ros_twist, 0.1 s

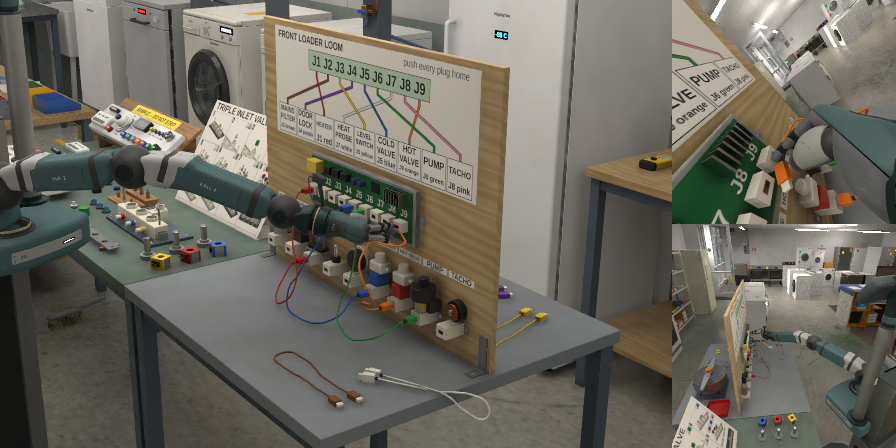R 898 366 255, 51 85 -17, 84 -53 -11, 0, tips 8 52 119, 19 39 121, 6 44 73. Base. Camera 1987 -1416 995, -54 78 -33, 82 57 -1

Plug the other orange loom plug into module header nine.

twist: {linear: {x: 0.000, y: 0.000, z: 0.000}, angular: {x: 0.00, y: 0.00, z: 0.00}}
gripper: {position: 0.000}
thumb: {thumb_x: 0.011, thumb_y: 0.085, thumb_z: -0.071}
index: {index_x: 0.022, index_y: -0.081, index_z: -0.088}
middle: {middle_x: 0.000, middle_y: 0.000, middle_z: 0.000}
cmd_vel: {linear: {x: 0.000, y: 0.000}, angular: {z: 0.01}}
